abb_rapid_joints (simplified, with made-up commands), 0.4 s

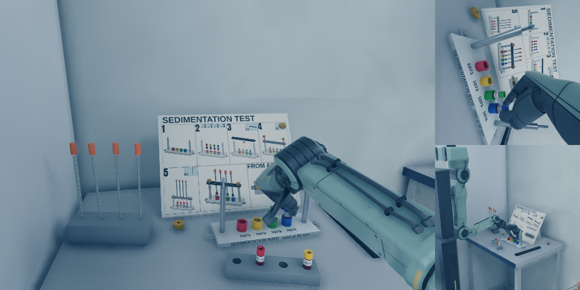R joints 2 -9 106 -31 -49 -10, 554 -121 62, 15 -60 -78, 99 11 10, 2, tips 21 40 148, 22 70 150, 8 54 76, -14 52 67. Torso joints 789. Base. Camera 57 292 394, 88 -39 -27, -40 -92 2
MoveAbsJ [2.0,-8.7,105.9,-30.7,-49.5,-10.3], v10, fine, tool0;
g_MoveTo 2.3;
Set_thumb [20.6,40.2,147.9];
Set_index [22.1,69.5,149.9];
Set_middle [8.4,53.6,76.2];
Set_ring [-14.2,51.6,67.5];
Set_torso [789.2];
Set_base [0.0,0.0,0.0];

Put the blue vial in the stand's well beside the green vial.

MoveAbsJ [2.1,-8.6,105.8,-30.6,-49.5,-10.3], v10, fine, tool0;
g_MoveTo 3.5;
Set_thumb [20.5,39.1,147.9];
Set_index [22.1,70.6,149.9];
Set_middle [8.4,53.6,76.0];
Set_ring [-14.3,51.7,67.5];
Set_base [-0.1,0.0,0.0];
